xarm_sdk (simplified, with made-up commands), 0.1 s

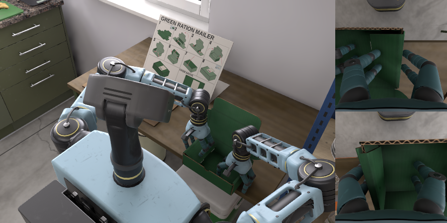R 468 -83 874, 0 2 -100, 3 100 2, 92, tips 19 -53 131, 19 55 131, -19 55 131, -19 -52 132. L 471 87 918, -1 -6 -100, 2 100 -6, 44, tips 19 30 131, 19 -30 131, -19 -30 131, -19 31 131. Base. Camera -209 -310 1815, 58 46 -68, 63 -77 1
right.set_servo_cartesian([468.4, -83.3, 874.5, 179.1, 0.2, 178.1])
right.set_gripper_position(700)
right.move_thumb(18.7, -53.4, 131.4)
right.move_index(18.6, 54.7, 130.7)
right.move_middle(-18.6, 55.0, 130.7)
right.move_ring(-18.6, -51.7, 131.6)
left.set_servo_cartesian([470.7, 87.0, 917.9, -176.7, -0.6, 178.7])
left.set_gripper_position(333)
left.move_thumb(18.8, 30.2, 130.7)
left.move_index(18.6, -29.8, 130.6)
left.move_middle(-18.6, -30.1, 130.7)
left.move_ring(-18.6, 30.6, 131.1)
base.move(0.0, 0.0, 0.0)

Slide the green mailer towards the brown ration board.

right.set_servo_cartesian([468.6, -84.6, 868.2, 180.1, 0.2, 177.9])
right.set_gripper_position(693)
right.move_index(18.6, 53.7, 131.4)
right.move_middle(-18.6, 53.5, 131.7)
right.move_ring(-18.6, -52.7, 131.5)
left.set_servo_cartesian([471.7, 87.3, 906.4, -189.0, 0.0, 178.8])
left.set_gripper_position(226)
left.move_thumb(18.8, 22.1, 129.3)
left.move_index(18.6, -18.8, 128.7)
left.move_middle(-18.6, -19.5, 128.7)
left.move_ring(-18.6, 18.6, 128.1)
base.move(0.0, 0.1, 0.0)
